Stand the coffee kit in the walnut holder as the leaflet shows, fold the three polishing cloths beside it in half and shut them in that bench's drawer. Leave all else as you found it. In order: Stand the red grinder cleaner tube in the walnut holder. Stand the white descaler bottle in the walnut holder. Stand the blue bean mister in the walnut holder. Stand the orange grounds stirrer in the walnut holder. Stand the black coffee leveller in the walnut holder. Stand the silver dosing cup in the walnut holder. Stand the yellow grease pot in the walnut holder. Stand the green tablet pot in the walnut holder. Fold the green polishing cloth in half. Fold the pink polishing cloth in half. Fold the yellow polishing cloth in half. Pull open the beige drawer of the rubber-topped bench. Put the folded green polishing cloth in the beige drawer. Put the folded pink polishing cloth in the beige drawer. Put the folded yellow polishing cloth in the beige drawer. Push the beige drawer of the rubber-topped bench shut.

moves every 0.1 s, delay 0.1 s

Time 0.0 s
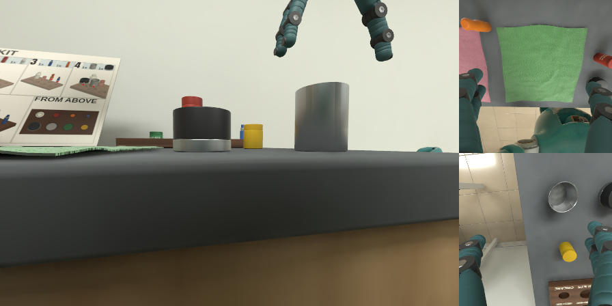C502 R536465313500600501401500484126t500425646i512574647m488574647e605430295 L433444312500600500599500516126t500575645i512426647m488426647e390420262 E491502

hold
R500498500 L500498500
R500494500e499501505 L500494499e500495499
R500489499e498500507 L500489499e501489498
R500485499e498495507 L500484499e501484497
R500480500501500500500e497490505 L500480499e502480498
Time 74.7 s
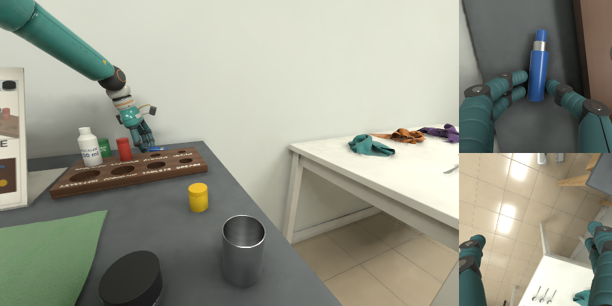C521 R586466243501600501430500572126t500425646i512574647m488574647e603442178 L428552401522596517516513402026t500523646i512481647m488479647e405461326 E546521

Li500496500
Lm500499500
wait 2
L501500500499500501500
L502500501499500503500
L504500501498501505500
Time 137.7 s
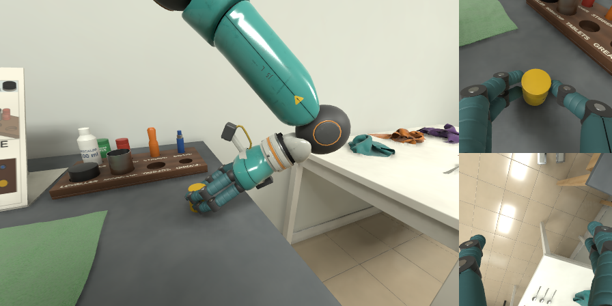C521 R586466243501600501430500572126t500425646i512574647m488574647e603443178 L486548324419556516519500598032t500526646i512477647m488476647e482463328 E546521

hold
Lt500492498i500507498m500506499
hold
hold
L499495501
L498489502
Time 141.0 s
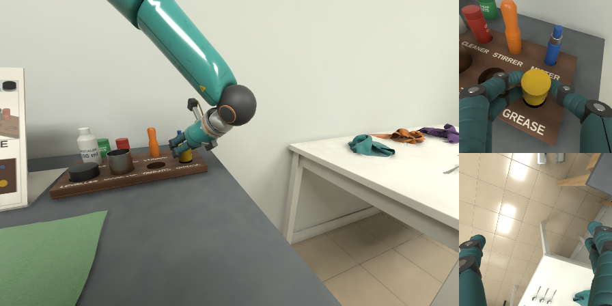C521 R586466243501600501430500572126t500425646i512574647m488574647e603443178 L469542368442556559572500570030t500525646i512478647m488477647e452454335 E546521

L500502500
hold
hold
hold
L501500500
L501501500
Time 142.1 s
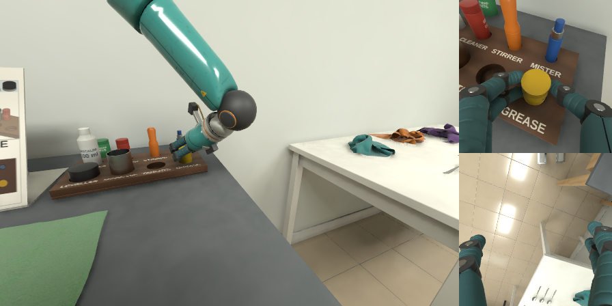C521 R586466243501600501430500572126t500425646i512574647m488574647e603443178 L470544368442556559572500570030t500525646i512478647m488477647e453456335 E546521

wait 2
L500500500t500496499i500503499m500503499
Lt500501500i500501500m500501500
Lt500502500i500498500m500498500
Lt500503500i500497500m500497500
Lt500503500i500496500m500496500
Lt500507500i500492500m500492500
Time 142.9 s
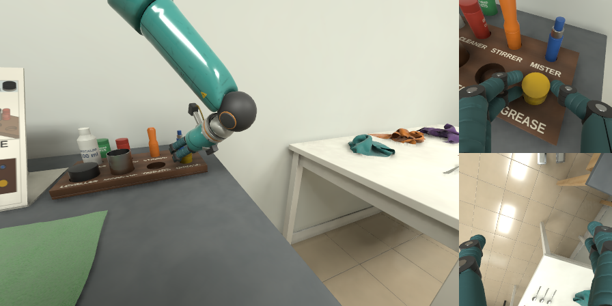C521 R586466243501600501430500572126t500425646i512574647m488574647e603443178 L470544368442556559572500570035t500528646i512475647m488475647e453456335 E546521

Lt500509500i500489500m500489500
hold
hold
hold
hold
hold
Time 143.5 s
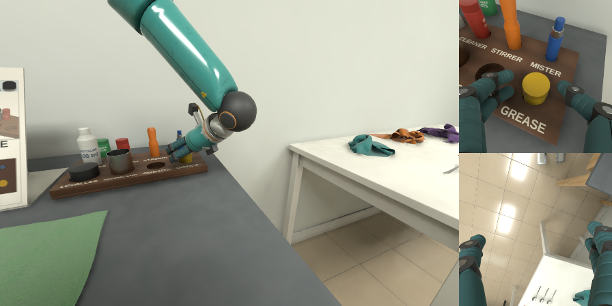C521 R586466243501600501430500572126t500425646i512574647m488574647e603443178 L470544368442556559572500570056t500537646i512464647m488464647e453456335 E546521

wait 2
L502494499
L503487497
L503478496
L502472498500498500500t500503500i500497500m500497500
L494466505499493499500
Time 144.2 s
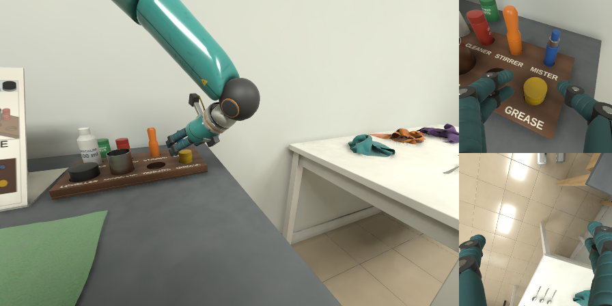C521 R586466243501600501430500572126t500425646i512574647m488574647e603443178 L471537367442556559572500570056t500537646i512464647m488464647e452453335 E546521

L485463514498489498500t500503500i500497500
L477464521498486497500t500504500i500496500m500496500
L471468523498485497500
L464477524498485498500t500504500i500496500m500496500e476492496
L459487524499486498500e478497497
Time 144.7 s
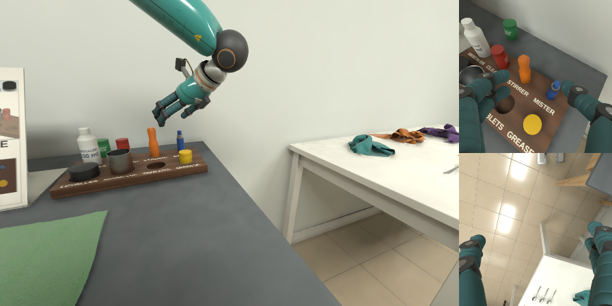C521 R586466243501600501430500572126t500425646i512574647m488574647e603443178 L460519376433561543554500584066t500542646i512459647m488459647e439445333 E546521

L456497523500487499500e480502498
L454502522500488500500
L453506520500489501500
L454507519500490500500
L454506520501490500500e484513500
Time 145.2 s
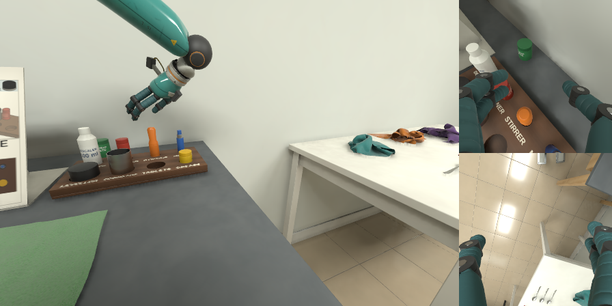C521 R586466243501600501430500572126t500425646i512574647m488574647e603442178 L438519386426562527535500594070t500544646i512457647m488457647e429446332 E546521

L455506520501490500500
L457509517500491500500
L460511513500493500500
L467514507500496500500
L473516502500498501500
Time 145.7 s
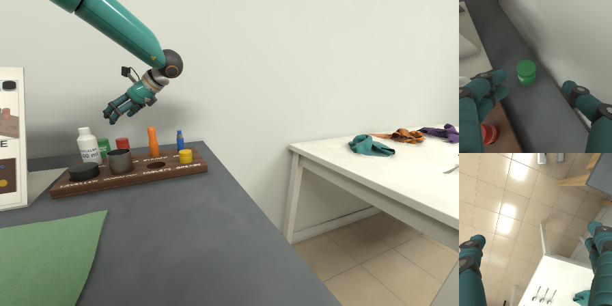C521 R586466243501600501430500572126t500425646i512574647m488574647e603443178 L412524396423562513517500599070t500544646i512457647m488457647e423452332 E546521

L478517499e490510499
L481516498501500500500
L482516498
L484515497
L487513497
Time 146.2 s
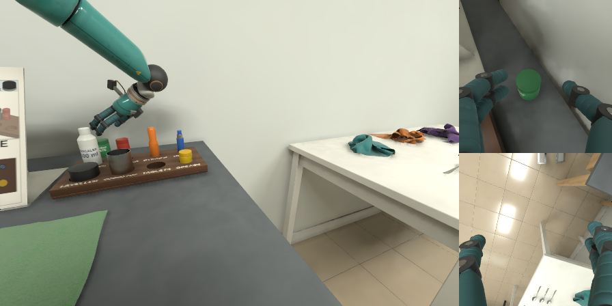C521 R586466243501600501430500572126t500425646i512574647m488574647e603443178 L401533396422561513516500599070t500544646i512457647m488457647e419457331 E546521

L491509498
L495504499
hold
hold
hold
L498505500t500498500i500501500m500501500
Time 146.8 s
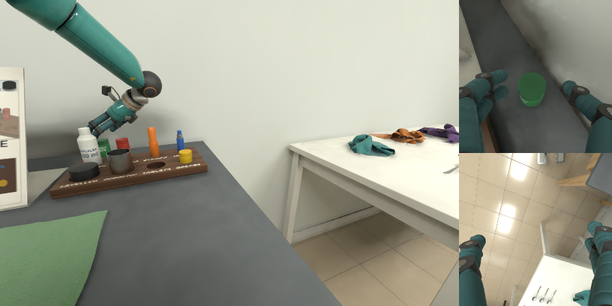C521 R586466243501600501430500572126t500425646i512574647m488574647e603443178 L397536395422562513516500599070t500544646i512457647m488457647e417458331 E546521

L495510500t500495499i500504499m500504499
L493513499t500499500i500500499m500501500
L493515498t500496500i500504500m500504500
L494515499t500498500i500502500
L496514499t500497500i500503500
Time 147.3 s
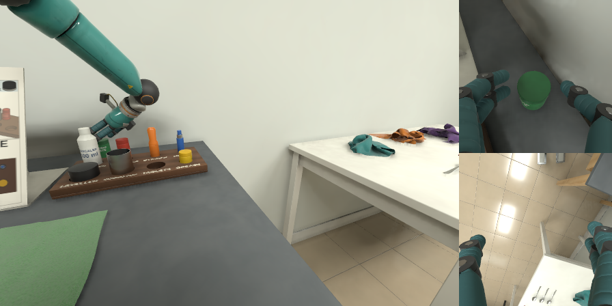C521 R586466243501600501430500572126t500425646i512574647m488574647e603443178 L394542394422561512516500599063t500540646i512460646m488460647e417460332 E546521

L498511500t500499500i500501500m500501500
L499509500
L500505500
hold
hold
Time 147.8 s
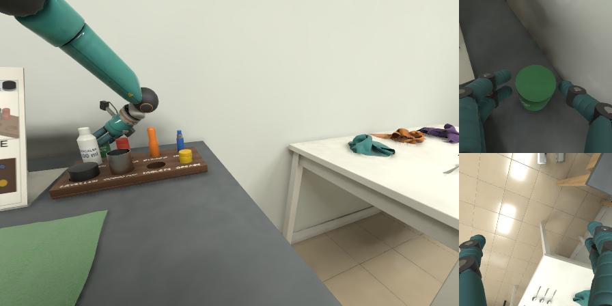C521 R586466243501600501430500572126t500425646i512574647m488574647e603443178 L394547394422562512516500599060t500539646i512462646m488461647e419463332 E546521

Lt500496500i500504500m500504500
Lt500495500i500505500m500505500
Lt500495500i500505500m500505500
Lt500495500i500505500m500505500
Lt500495500i500505500m500505500
Lt500494500i500505500m500505500
Lt500494500i500505500m500505500
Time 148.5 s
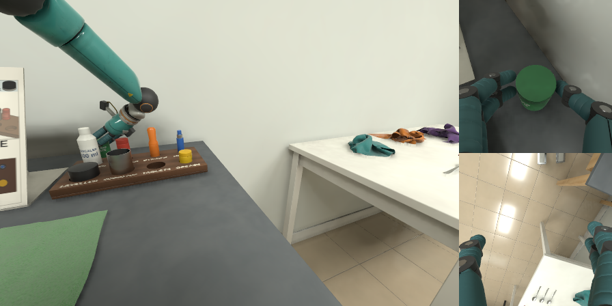C521 R586466243501600501430500572126t500425646i512574647m488574647e603443178 L394547394422562512516500599046t500532646i512468647m488468647e419463332 E546521

Lt500499500i500505500m500506500
Lt500498500i500501500m500501500
Lt500494498i500502499m500503499
Lt500490497i500504499m500505498
Lt500490497i500505499m500506498
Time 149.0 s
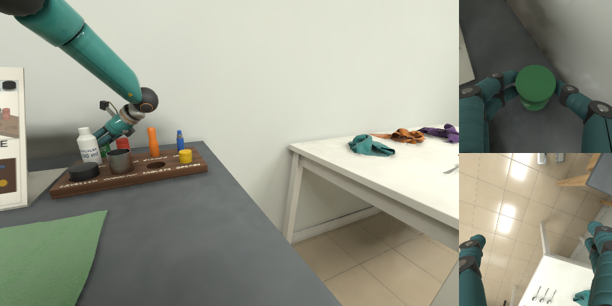C521 R586466243501600501430500572126t500425646i512574647m488574647e603443178 L394547394422562512516500599041t500529646i512472647m488470647e419463332 E546521

Li500506499m500507499
Lm500507499
hold
hold
L501495500
L501489500
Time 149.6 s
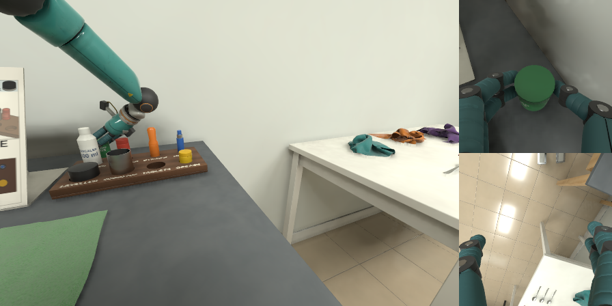C521 R586466243501600501430500572126t500425646i512574647m488574647e603443178 L394547394422562512516500599040t500528645i512472647m488470647e419463332 E546521

L501482501
L502478501
L503472500
L503469500
L503467501
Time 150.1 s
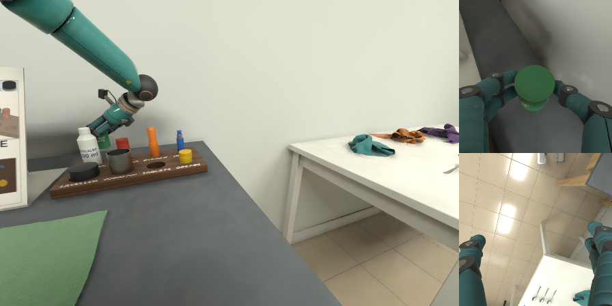C521 R586466243501600501430500572126t500425646i512574647m488574647e603443178 L395537394422562513516500599040t500528645i512472647m488470647e415458330 E546521

L504466500
L508467497
L513470493
L521475489500502500500
L528482484499503500500
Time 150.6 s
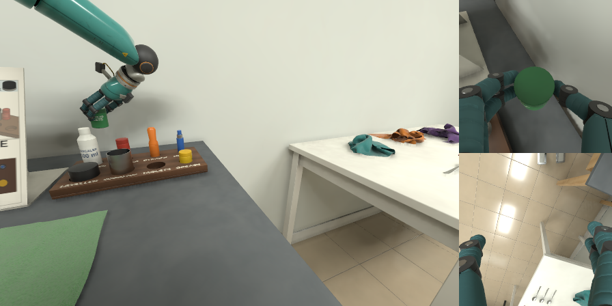C521 R586466243501600501430500572126t500425646i512574647m488574647e603443178 L398519393422562513516499599039t500528645i512472647m488470647e410452327 E546521

L532490480500503501500
L534495479500502500500e505493501
L535498479500502500500
L535498478500503500500
L535498478499503500500
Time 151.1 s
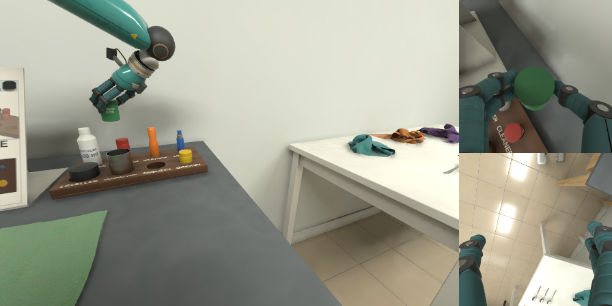C521 R586466243501600501430500572126t500425646i512574647m488574647e603443178 L415513383423562517522499598039t500528645i512472647m488470647e410448326 E546521

L535497479499503500500
L535498478500503500500
L535498478500503500500
L535498478500503500500
L533500479499503500500e521495506
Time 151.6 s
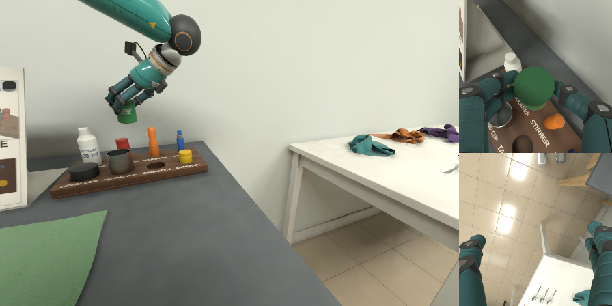C521 R586466243501600501430500572126t500425646i512574647m488574647e603443178 L434512371424561522528500596039t500528645i512472647m488470647e417447328 E546521

L531507482
L526515485500502500500
L518522490
L510526495500501499500
L505528499
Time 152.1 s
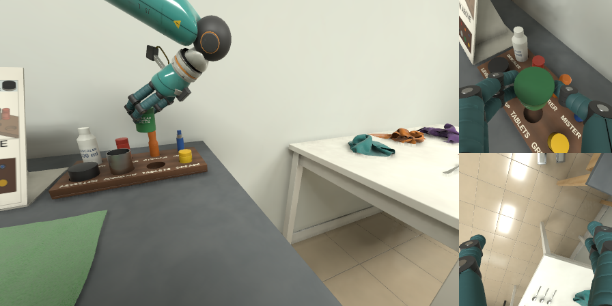C521 R586466243501600501430500572126t500425646i512574647m488574647e603442178 L449517362425561526532500595039t500528645i512472647m488470647e428447332 E546521

L503528500t500493499
L502526501
L501525501
L501522501
L501518500
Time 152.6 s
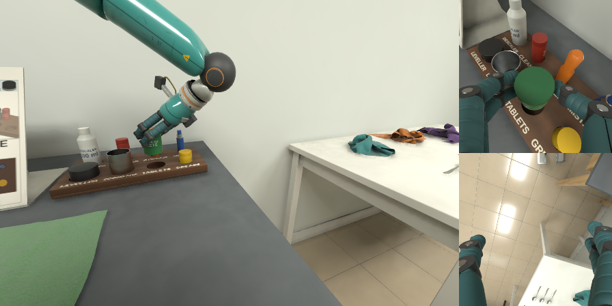C521 R586466243501600501430500572126t500425646i512574647m488574647e603442178 L451532362425562525532500595039t500528646i512472646m488471647e434454335 E546521

L500513500
L500509500e506502501
L500505500
hold
hold
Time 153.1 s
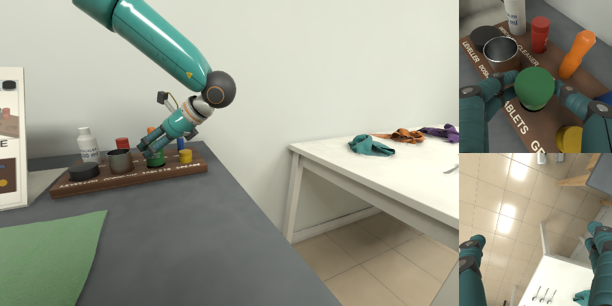C521 R586466243501600501430500572126t500425646i512574647m488574647e603442178 L451539362426562526532500595039t500528646i512472646m488471647e437456335 E546521

hold
L500500500499500499500
L500501500499500498500
L499502501498500497500
L499502501498500497500
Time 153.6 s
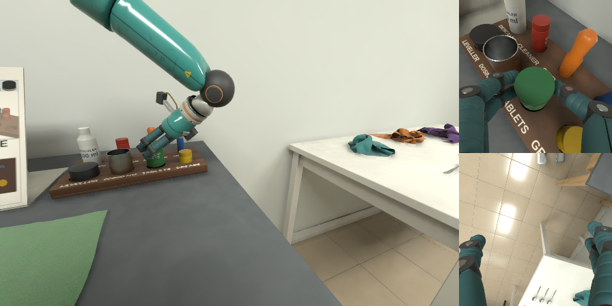C521 R586466243501600501430500572126t500425646i512574647m488574647e603442178 L451539362427564525532500595039t500528646i512472646m488471647e436456335 E546521

L499502500498500498500
L499501500499500498500
hold
L500500500
hold
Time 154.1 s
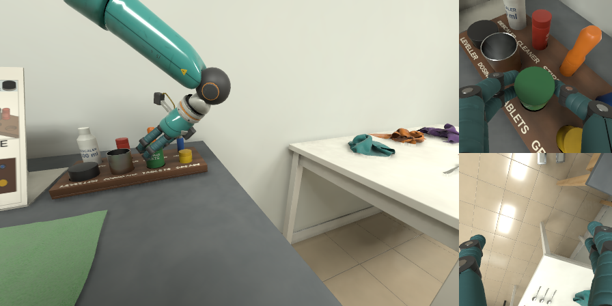C521 R586466243501600501430500572126t500425646i512574647m488574647e603442178 L450540362429567523532501595039t500528646i512472646m488471647e434456335 E546521

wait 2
L501501500
L501502500
L500503500
L500504500
L500505500
L500506500
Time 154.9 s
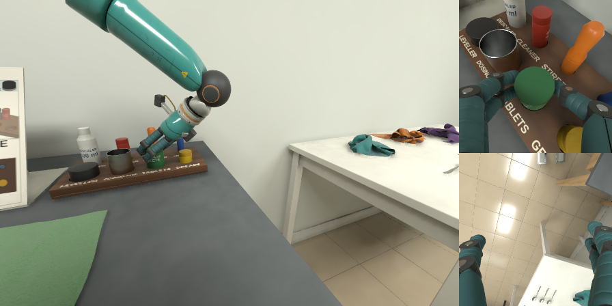C521 R586466243501600501430500572126t500425646i512574647m488574647e603442178 L451541362429567523532501595039t500528646i512472646m488471647e434457335 E546521

L500505500
L500503500
hold
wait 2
Lt500496499i500503499m500504499
Lt500501500i500501500m500501500
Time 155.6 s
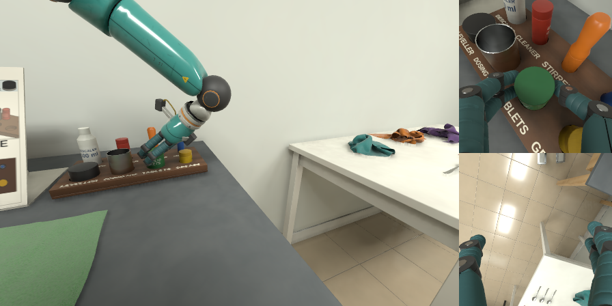C521 R586466243501600501430500572126t500425646i512574647m488574647e603442178 L451543362429567523532501595039t500528646i512472646m488471647e435458335 E546521

L500500500t500502500i500498500m500498500
Lt500502500i500497500m500497500
Lt500503500i500495500m500496500
Lt500508500i500492500m500492500
Lt500509500i500492500
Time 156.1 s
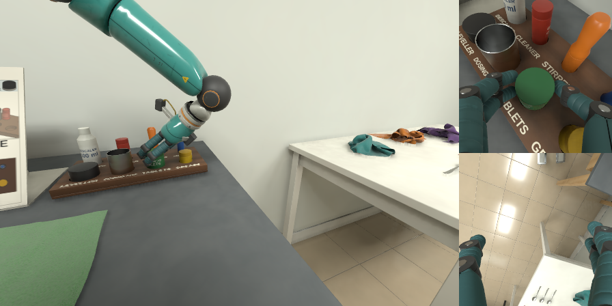C521 R586466243501600501430500572126t500425646i512574647m488574647e603442178 L451543362429567523532501595045t500531646i512469647m488468647e435458335 E546521

Li500494500
hold
hold
hold
hold
R501503502500498500500t500501500i500499500m500499500 L502494499
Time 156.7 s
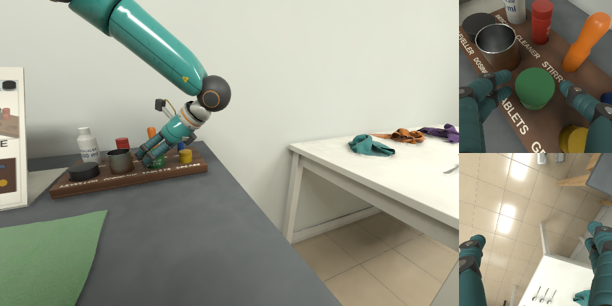C521 R586466243501600501430500572126t500425646i512574647m488574647e603442178 L451543362429567523532501595061t500540646i512462647m488461647e435458335 E546521

R502507505500495500500t500502500e500500500 L505488498
R503511508500492500500t500505502i500496501m500496501e499497500 L509481496
R503514510500490500500t500503500i500497500m500497500e498495501 L513475494499501499500
R504518513500487500500t500504501i500497501m500497501e498496502 L521474491498502496500
R506522515500484500500t500511503i500492503m500492503e499497504 L530475488498503493500
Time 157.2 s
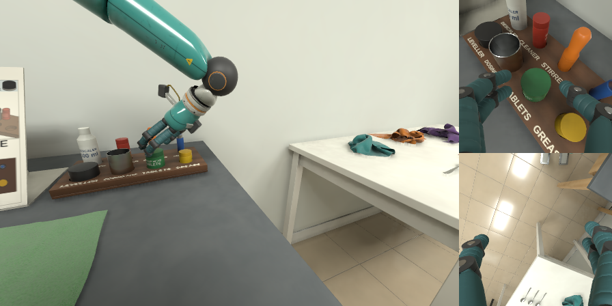C521 R587471247501600500421500562123t500429646i512570647m488570647e603442179 L455534360430568524533502594061t500540646i512462647m488461647e435454335 E546521

R507524516500482500500t500502499i500497499m500497499e501503507 L538480485497505490500
R507525517500482500500t500500498 L542484483496506488500
R506523518501482500500t500498498i500501498m500501498 L545487483496506488500
R506524518501482500500t500502499i500498499m500498499 L546493484495506489500i500499500
R506524517500482500500t500503500i500496500m500496500 L546498485495506490500e523496500
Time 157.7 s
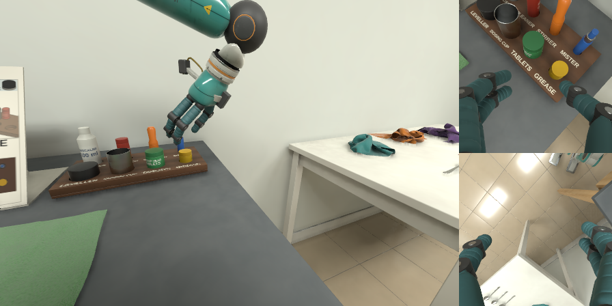C521 R591484256500600501405500532115t500433646i512566647m488566647e603444184 L478525351448581525543500590061t500540646i512462647m488461647e438448334 E546521

R506524517500483500500t500504500i500496500m500496500 L547499486495506491500
R506525517500482500500t500503500i500496500m500496500 L548500486495506491500
R506525517500482500500t500507500i500496500m500496500 L548502487495506491500t500501500i500499500m500499500
R506524518500482500500t500502500i500496500m500496500 L547502487495506491500
R506524518501482500500t500505500i500495500m500495500 L547501487495506491500
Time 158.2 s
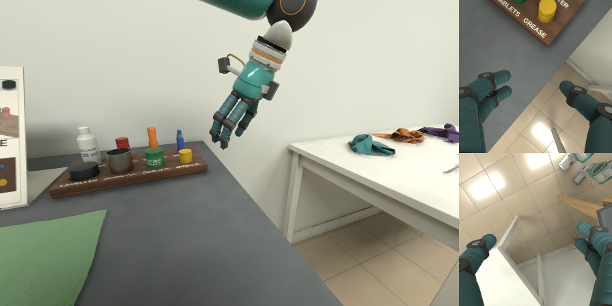C521 R594497265500600500400500499102t500441646i512559647m488559647e604452192 L504525344465591522553500585062t500540646i512461646m488461647e452448334 E546521

R506525518501482500500t500506500i500495500m500495500e497511513 L547501486494506491500
R507524517500483500500i500495500m500495500 L547501487494506492500t500501500i500499500m500499500
R506524517500482500500t500506500i500495500m500495500 L548501487494506492500
R506527517500482500500i500495500m500495500 L547503487494506492500
R507524518501482500500t500506500i500495500m500495500 L547502487494506491500
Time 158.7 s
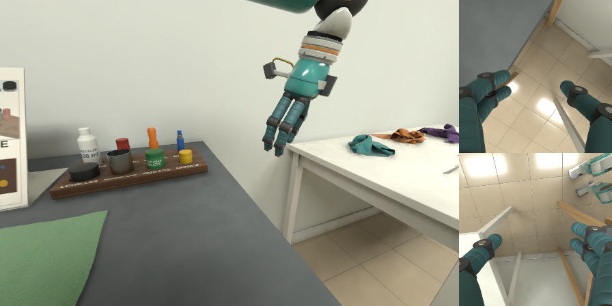C521 R597511275500600499406499466087t500448646i512552647m488552647e602460200 L530527336481597514562501579064t500541646i512460646m488460647e467452332 E546521

R507523517501482500500t500504500i500495500m500495500 L547501487494506492500m500499500
R505523516501483500500t500506500i500495500m500495500 L545501487494505493500
R505522515500484499500i500495500m500495500 L542501488494505493500
R505519513500487499500t500500499i500495500m500495500 L535502490495505494500
R504514511501490500500t500500499i500495500m500495500 L528501493496504495500
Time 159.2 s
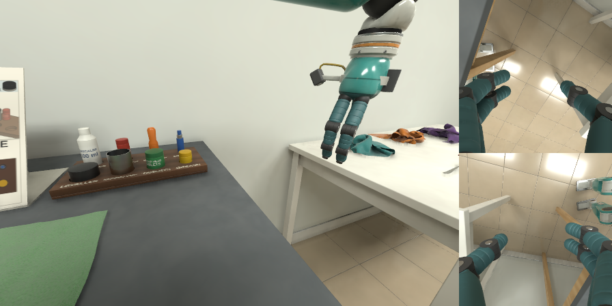C521 R601524284500600499421499438073t500455646i512545647m488545647e599467208 L554527329495600504569501572064t500541646i512460646m488460647e482458327 E546521

R502510508501492500500t500501500i500497500m500497500 L520501495497502496500
R501506505500495500500t500503500 L513500496
R501503502500498500500t500505500i500496500m500496500 L506500498500501499500
Rt500509499i500493499m500493499 L502500499500501499500
Rt500501500i500501500m500501500
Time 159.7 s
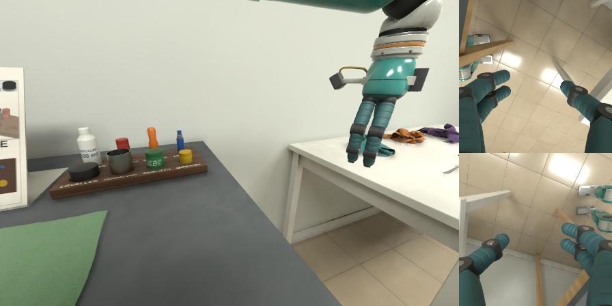C521 R602528287500600500428500430065t500458645i512540647m488540647e597470212 L563528327500600500572500570064t500541646i512460646m488460647e489460323 E546521

Ri500503500m500503500
hold
Rm500501500 B499500503
B496500509
B493499518
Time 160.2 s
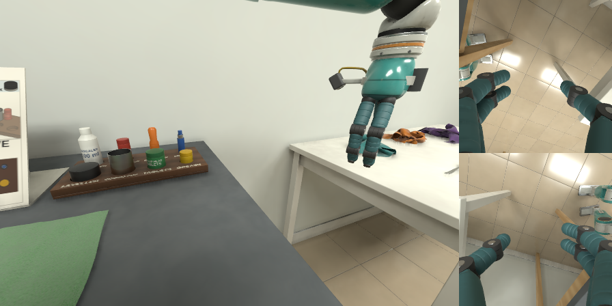C521 R602528287500600500428500431065t500458645i512541646m488541646e597470212 L563528327500600500572500570064t500541646i512460646m488460647e489460324 E546521

B489498527
B485498535
B482498542
R499500500 B480498549
B477497556
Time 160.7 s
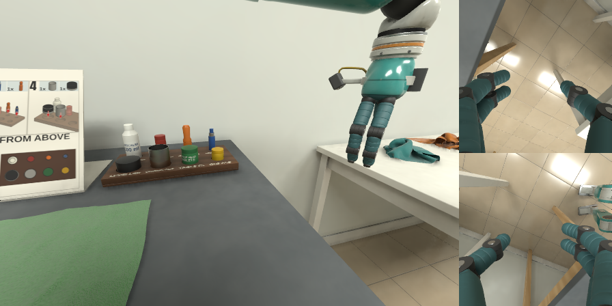C521 R602528287500600500428500431065t500458645i512541646m488541646e598470211 L563528327500600500572500570064t500541646i512460646m488460647e491460324 E546521

B474496563
L499499499 B472495568
B471495572
B469495577
B468495580
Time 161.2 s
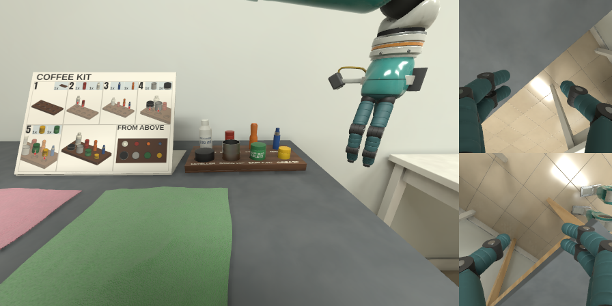C521 R602528287500600500428500431065t500458645i512541646m488541646e598470210 L562528327500600500572500570064t500541646i512460646m488460647e492460325 E546521

B467495581
B466494581
B466494582
B467494582
B468495580
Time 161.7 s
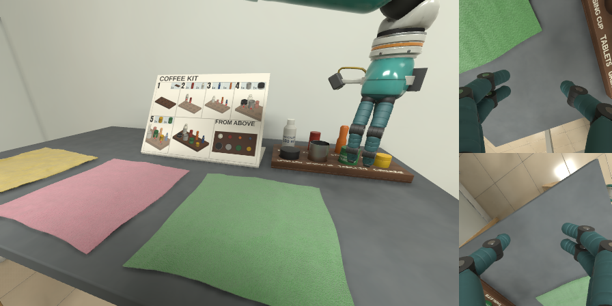C521 R602528287500600500428500431065t500458645i512541646m488541646e599470210 L562528327500600500572500570064t500541646i512460646m488460647e493460325 E546521

B468495578
B470495574
B472495569
B474496565
B476497559
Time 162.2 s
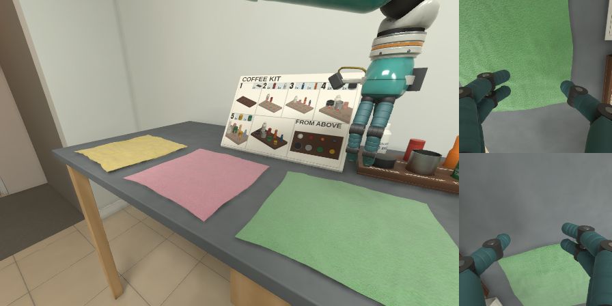C521 R602528287500600500428500431065t500458645i512541646m488541646e598470210 L562528327501600500572500570064t500541646i512460646m488460647e492460325 E546521

B478497552
B481497545
B484498538
B488499530
B492499522
